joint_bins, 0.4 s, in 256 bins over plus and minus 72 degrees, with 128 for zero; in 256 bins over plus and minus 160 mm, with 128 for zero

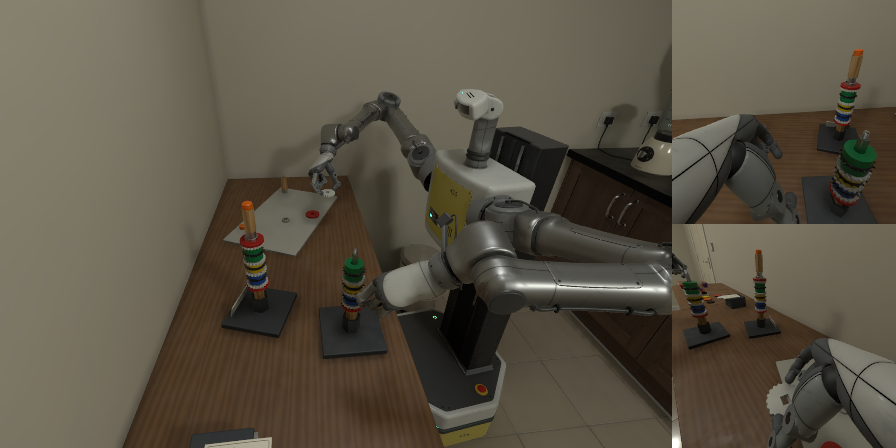R joints 58 109 -50 140 120 -37 27, 446 -266 161, -22 45 -87, 90 43 0, 29, tips 15 20 123, 17 81 124, 7 49 68, -11 47 61. L joints 88 119 -84 118 -63 43 -148, 479 371 230, 8 -49 -87, -99 -16 0, 32, tips 14 -17 123, 16 -84 124, 7 -47 80, -11 -43 71. Torso joints 563. Base. Camera 690 834 710, -21 -83 -52, -97 23 2

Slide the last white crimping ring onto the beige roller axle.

145 102 129 132 100 115 169 35 128 128 128 128 128 128 128 128 128 128 128 128 128 128 128 128 128 128 128 77 128 128 128 128 128 128 128 128 128 128 128 128 128 128 128 128
